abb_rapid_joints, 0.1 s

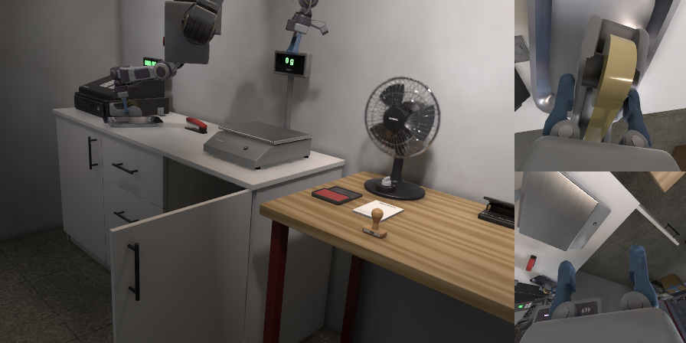R joints 159 1 3 99 5 -73 -2, 369 -217 808, -23 0 -97, 0 -100 0, 72. L joints -32 20 -16 51 20 95 60, -313 461 456, 16 5 -99, 26 -96 0, 64. Torso joints 636. Base. Camera 49 -1842 866, 13 95 -29, 99 -12 6
T_ROB_R: MoveAbsJ [158.9,1.1,3.0,99.5,4.8,-72.5,-1.9], vmax, fine, tool0;
T_ROB_R: g_MoveTo 72.0;
T_ROB_L: MoveAbsJ [-31.6,19.9,-15.6,50.8,20.0,94.5,59.6], vmax, fine, tool0;
T_ROB_L: g_MoveTo 64.1;
Set_torso [635.7];
Set_base [0.0,0.0,0.0];

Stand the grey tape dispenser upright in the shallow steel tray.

T_ROB_R: MoveAbsJ [158.9,1.1,3.1,99.6,4.8,-72.5,-1.9], vmax, fine, tool0;
T_ROB_L: MoveAbsJ [-28.4,20.7,-19.6,50.5,18.4,91.9,62.2], vmax, fine, tool0;
T_ROB_L: g_MoveTo 55.0;
Set_base [0.0,-0.2,0.0];
